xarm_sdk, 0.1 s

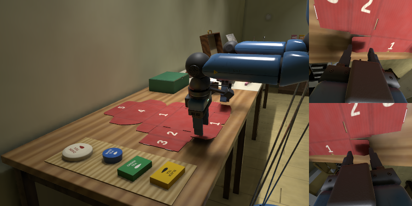R 357 -176 57, 0 25 -97, 1 -97 -25, 50. L 354 163 57, 0 -26 -97, 2 -97 26, 50. Base. Camera 119 913 396, 46 -83 -31, -88 -48 -2
right.set_servo_cartesian([357.4, -175.9, 57.0, -165.4, -0.1, 0.6])
right.set_gripper_position(453)
left.set_servo_cartesian([354.2, 162.9, 56.9, 165.2, 0.2, 0.9])
left.set_gripper_position(454)
base.move(0.0, 0.0, 0.0)

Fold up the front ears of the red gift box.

right.set_servo_cartesian([357.8, -182.8, 36.3, -165.0, 0.0, 0.6])
left.set_servo_cartesian([354.2, 169.5, 36.3, 165.2, 0.1, 0.8])
base.move(0.1, 0.0, 0.0)
